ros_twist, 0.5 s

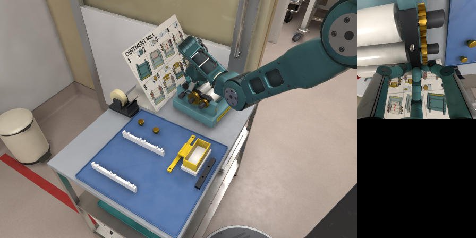R 615 34 144, 34 11 -93, 12 98 17, 14, tips 0 -19 152, 17 10 152, 6 -3 138. Base. Camera -151 412 825, 64 -27 -72, -39 -92 0

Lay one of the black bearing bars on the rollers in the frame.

twist: {linear: {x: 0.000, y: 0.000, z: 0.000}, angular: {x: 0.00, y: 0.00, z: 0.00}}
gripper: {position: 0.018}
thumb: {thumb_x: 0.000, thumb_y: -0.010, thumb_z: 0.000}
index: {index_x: 0.009, index_y: 0.005, index_z: 0.000}
middle: {middle_x: -0.005, middle_y: 0.002, middle_z: 0.002}
cmd_vel: {linear: {x: 0.000, y: 0.000}, angular: {z: 0.000}}
